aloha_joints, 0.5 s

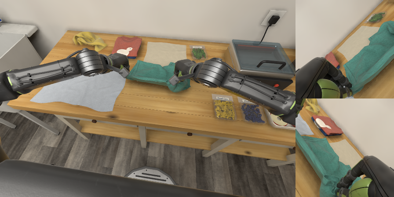R joints 64 38 -75 114 33 -66 55, 522 -62 968, 17 7 -98, 90 39 19, 0, tips 16 40 125, 22 52 126, 9 53 126, -13 47 121, -28 49 109. L joints 64 55 -75 117 36 -58 56, 525 173 967, 18 -6 -98, -95 25 -19, 0, tips 16 -44 125, 21 -56 127, 4 -46 125, -12 -47 122, -28 -49 110. Torso joints 469. Base. Head 8 56. Camera 106 10 1426, 55 8 -83, 14 -99 0
[1.113, 0.966, -1.310, 2.047, 0.621, -1.011, 0.983, 0.00, 0.016, -0.044, 0.125, 0.021, -0.056, 0.127, 0.004, -0.046, 0.125, -0.012, -0.047, 0.122, -0.028, -0.049, 0.110, 1.116, 0.667, -1.306, 1.984, 0.568, -1.148, 0.955, 0.00, 0.016, 0.040, 0.125, 0.022, 0.052, 0.126, 0.009, 0.053, 0.126, -0.013, 0.047, 0.121, -0.028, 0.049, 0.109, 0.469, 0.000, 0.000, 0.000, 0.141, 0.977]

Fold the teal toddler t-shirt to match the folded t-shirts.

[1.047, 0.993, -1.364, 2.114, 0.566, -1.055, 1.055, 0.00, 0.021, -0.087, 0.097, 0.019, -0.027, 0.113, 0.005, -0.034, 0.118, -0.012, -0.048, 0.122, -0.028, -0.049, 0.109, 1.033, 0.661, -1.355, 2.036, 0.521, -1.191, 0.988, 0.00, 0.021, 0.085, 0.098, 0.018, 0.026, 0.113, 0.005, 0.039, 0.118, -0.013, 0.047, 0.121, -0.028, 0.049, 0.109, 0.470, 0.000, 0.000, 0.000, 0.139, 0.976]
